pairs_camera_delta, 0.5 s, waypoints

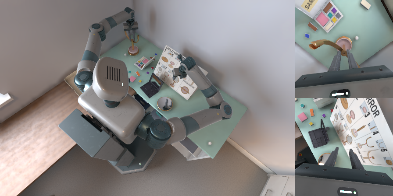R 232 -158 1071, -3 16 99, 98 -19 6, 45. L -149 -576 1352, -1 45 90, -98 19 -10, 25. Base. Camera 1110, 0 -45 -89

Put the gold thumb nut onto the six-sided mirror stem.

R: position x=+71 y=+134 z=-25 rotation rx=-8.5 ry=-0.7 rz=-2.5 | L: position x=+1 y=+0 z=+0 rotation rx=-0.1 ry=+3.5 rz=+6.7 grip=+11 | base forward=+0 left=+0 turn_left=+0.0
